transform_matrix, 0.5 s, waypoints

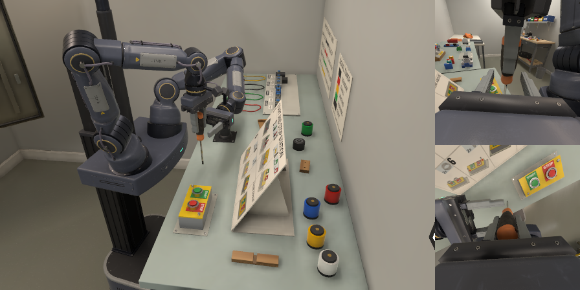R 352 -119 247, 0 -1 -100, -25 -97 1, 32. L 356 -104 220, -24 -97 -8, -97 25 0, 56. Base. Camera 757 -1015 769, -31 80 -52, 94 33 -4
right matrix: 0.969 -0.246 -0.002 0.352 -0.246 -0.969 -0.005 -0.119 0.000 0.005 -1.000 0.247; gripper: 0.032
left matrix: -0.022 -0.969 -0.245 0.356 -0.078 0.246 -0.966 -0.104 0.997 -0.002 -0.081 0.220; gripper: 0.056
base: 0.000 0.000 0.000

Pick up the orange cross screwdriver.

right matrix: 0.969 -0.246 -0.001 0.352 -0.246 -0.969 -0.005 -0.119 0.000 0.006 -1.000 0.247; gripper: 0.000
left matrix: -0.022 -0.969 -0.245 0.386 -0.077 0.246 -0.966 0.013 0.997 -0.002 -0.080 0.230
